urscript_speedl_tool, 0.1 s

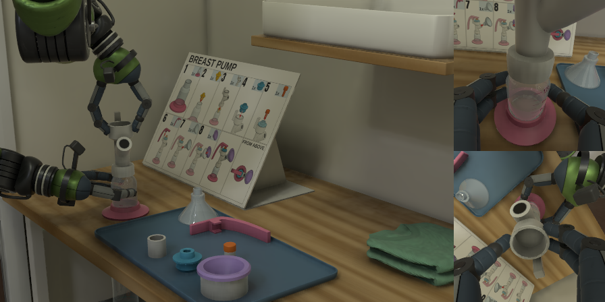R -218 350 1451, 0 100 0, -100 0 -3, 39, tips 0 -30 144, 12 25 146, -12 27 146. L -220 481 1449, 79 28 54, 56 2 -83, 43, tips 0 29 143, 12 -32 147, -12 -32 147. Base. Camera 1334, -1 27 96, 100 2 0

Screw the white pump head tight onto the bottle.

speedl(in_tool([-0.003, -0.001, 0.002, 0.00, 0.00, 0.00]), a=5) # right
rq_move(206) # right
set_thumb([0.000, 0.000, 0.000]) # right
set_index([0.000, 0.000, 0.000]) # right
set_middle([0.000, 0.000, 0.000]) # right
speedl(in_tool([0.000, 0.000, 0.000, 0.00, 0.00, 0.00]), a=5) # left
rq_move(197) # left
set_thumb([0.000, 0.000, 0.000]) # left
set_index([0.000, 0.000, 0.000]) # left
set_middle([0.000, 0.000, 0.000]) # left
set_base([0.000, 0.000, 0.00])
